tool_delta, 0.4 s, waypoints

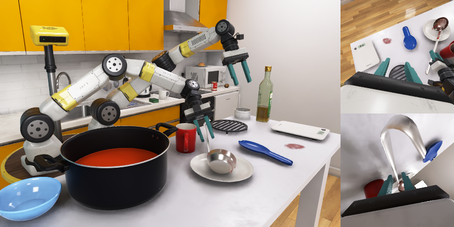R 149 348 930, 22 59 -78, 94 -35 0, 30. L 322 148 1101, 26 86 -45, -96 20 -17, 50. Camera 1408, 0 26 96, 100 -1 0

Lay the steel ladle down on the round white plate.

R476511447500500500520 L500500500
